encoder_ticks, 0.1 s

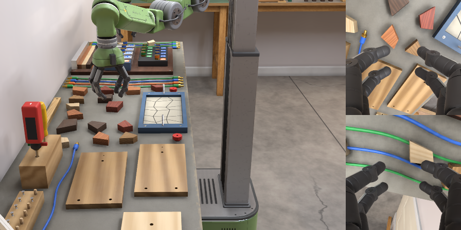R joints 46 15 43 36 142 114 78, 439 -563 64, 0 0 -100, 95 31 0, 51, tips 18 -33 146, 18 34 146, -18 34 146, -18 -34 147. L joints 55 17 49 42 52 -137 25, 379 625 165, 0 0 -100, -88 -47 0, 39, tips 18 27 147, 18 -27 147, -18 -27 147, -18 27 147. Torso joints 821. Base. Camera 179 1989 679, 0 -92 -40, -100 0 0
2568,2215,2536,2456,3669,3345,2941,51,18,-33,146,18,34,146,-18,34,146,-18,-34,147,2676,2244,2601,2521,2637,489,2328,39,18,27,147,18,-27,147,-18,-27,147,-18,27,147,821,0,0,2048

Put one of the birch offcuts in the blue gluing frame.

2554,2230,2541,2446,3660,3362,2927,51,18,-33,146,18,34,147,-18,34,147,-18,-34,147,2676,2245,2600,2521,2637,490,2328,39,18,27,147,18,-28,147,-18,-28,147,-18,28,147,821,0,0,2048
